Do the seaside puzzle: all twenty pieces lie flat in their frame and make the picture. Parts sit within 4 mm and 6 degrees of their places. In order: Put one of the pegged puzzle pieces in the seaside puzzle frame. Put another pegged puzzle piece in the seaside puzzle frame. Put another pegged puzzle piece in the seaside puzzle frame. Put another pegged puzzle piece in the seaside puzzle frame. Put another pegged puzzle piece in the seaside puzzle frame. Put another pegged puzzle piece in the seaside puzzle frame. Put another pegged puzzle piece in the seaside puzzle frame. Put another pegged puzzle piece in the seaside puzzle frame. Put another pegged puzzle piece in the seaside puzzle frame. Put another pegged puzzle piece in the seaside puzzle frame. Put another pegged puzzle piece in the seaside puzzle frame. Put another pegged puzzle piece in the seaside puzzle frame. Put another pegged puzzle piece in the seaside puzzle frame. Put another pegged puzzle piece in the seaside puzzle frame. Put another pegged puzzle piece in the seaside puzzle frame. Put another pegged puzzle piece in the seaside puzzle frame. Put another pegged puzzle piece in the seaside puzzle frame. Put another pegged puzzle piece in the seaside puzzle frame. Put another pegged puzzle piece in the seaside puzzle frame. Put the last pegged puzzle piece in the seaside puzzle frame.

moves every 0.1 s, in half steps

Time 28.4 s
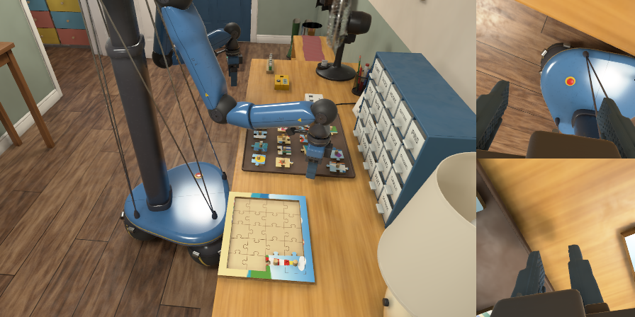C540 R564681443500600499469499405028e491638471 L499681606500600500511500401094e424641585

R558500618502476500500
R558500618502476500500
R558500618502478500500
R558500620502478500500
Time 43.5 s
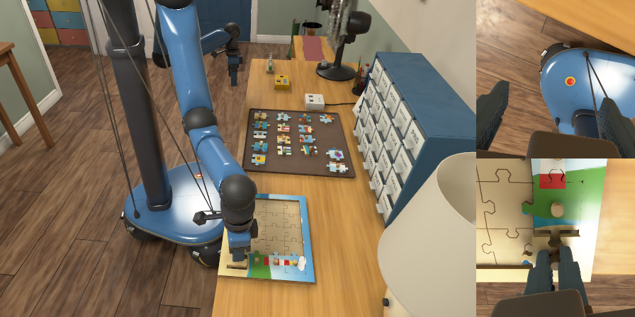C540 R501683364500600500510500401011e475631439 L499681606500600500511500401094e424641585

R500520500
R500516500
R500512500
R500508500
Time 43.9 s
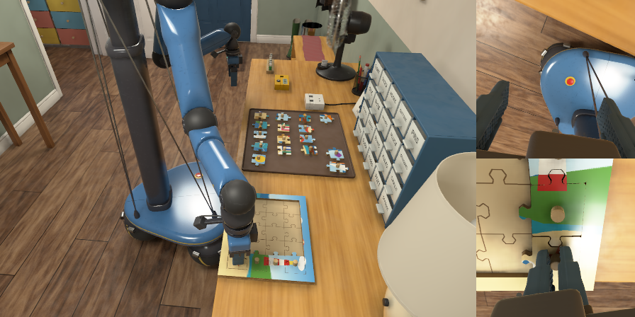C540 R501686364500600500510500401011e475631440 L499681606500600500511500401094e424641585

hold
hold
R498500500500498500517
hold
hold
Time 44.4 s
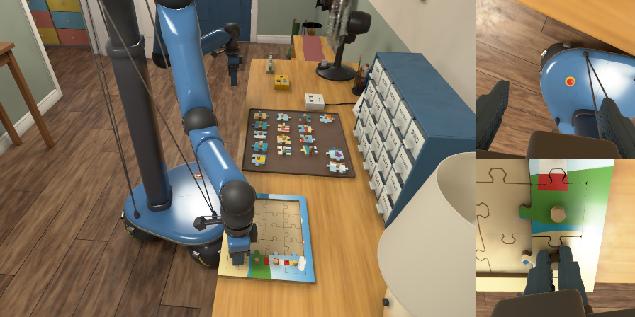C540 R501687364500600500511500401011e475631440 L499681606500600500511500401094e424641585

hold
hold
hold
hold
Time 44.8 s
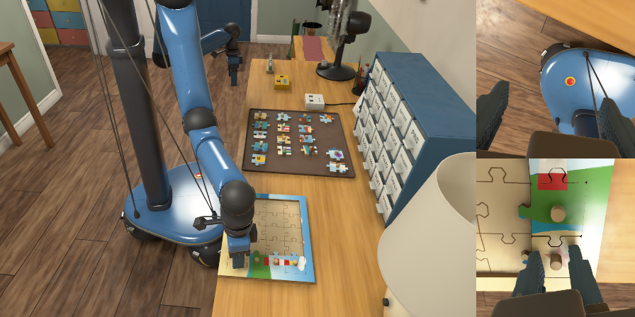C540 R501687364500600500511500401028e475631440 L499681606500600500511500401094e424641585

R500492500
R502482502
R505474509500502500500
R510474521500504500500
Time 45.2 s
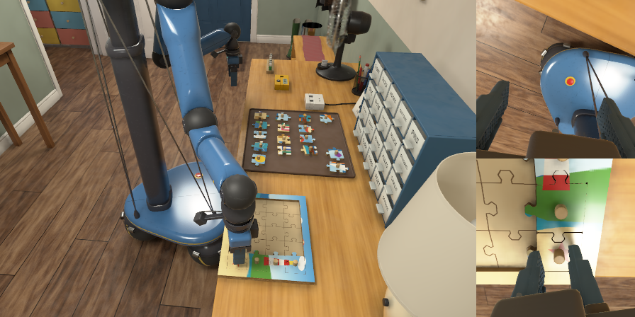C540 R502683365500600500510500400028e475632440 L499681606500600500511500401094e424641585

R521482546500508500500
R532494571502512500500
R545500594502514500500
R553500611500516500500
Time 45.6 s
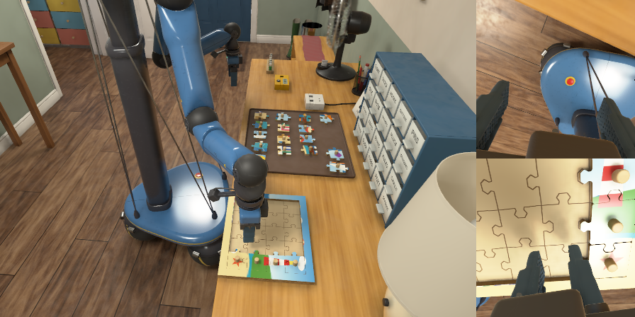C540 R510681383500600500501500400028e475637451 L499681606500600500511500401094e424641585

R553500617500518500500
R554500619502520500500
R556500618502520500500
R556500618502518500500
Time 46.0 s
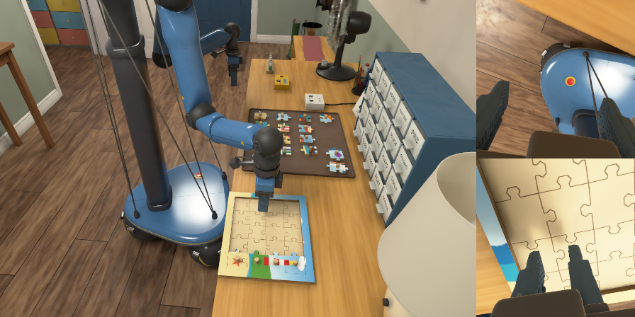C540 R521681405500600499488499401028e473642467 L499681606500600500511500401094e424641585

R556500618502518500500
R556502618502518500500
R558502618502518500500
R558500618502520498500
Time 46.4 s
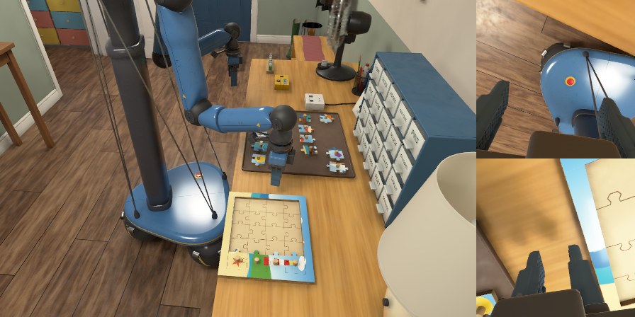C540 R534681435499600500472499404028e471644477 L499681606500600500511500401094e424641585

R558500618502520498500
R558500618502518500500
R556500618502518500500
R556500618502520500500
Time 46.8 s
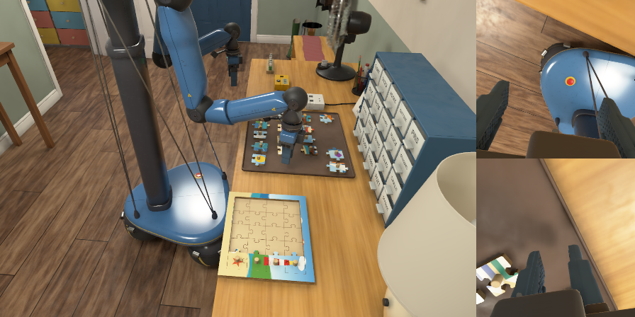C540 R546681461499600500459499409028e472644481 L499681606500600500511500401094e424641585

R558500620502520498500
R560500620502518498500
R558500620502518500500
R558498618502518500500
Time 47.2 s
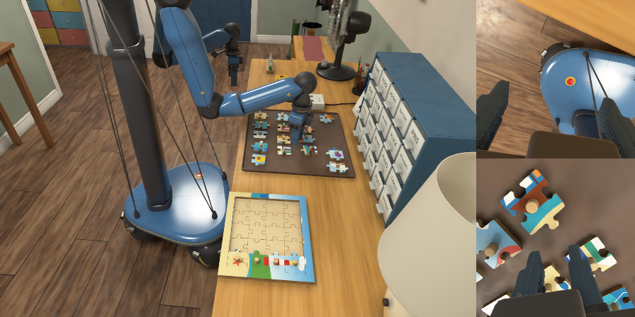C540 R559681487499600499446499416028e480642484 L499681606500600500511500401094e424641585

R557498616502518498500
R555500613502518498500
R547502595502516500500
R537504574502512500500
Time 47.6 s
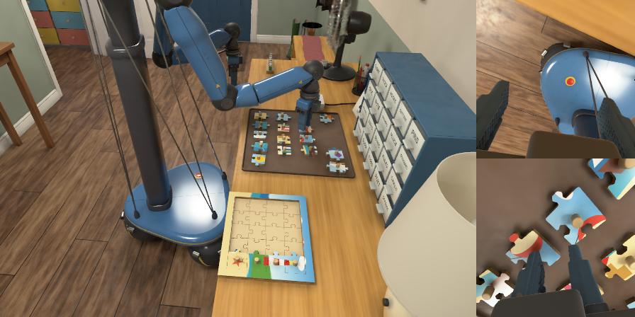C540 R569682509499600500436499423028e492639491 L499681606500600500511500401094e424641585

R523504546
R512504521502502500500
R505502507
hold
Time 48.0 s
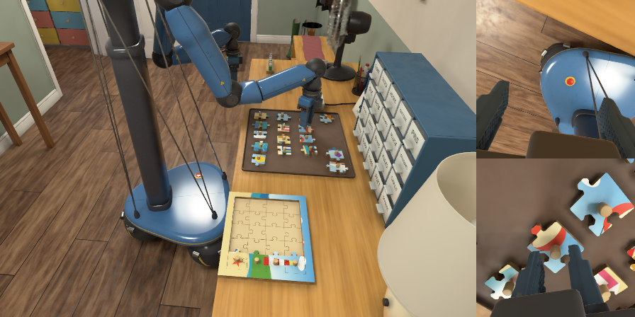C540 R571683514500600500434500424028e495637494 L499681606500600500511500401094e424641585

hold
hold
R500506500
R500514500
R500518500
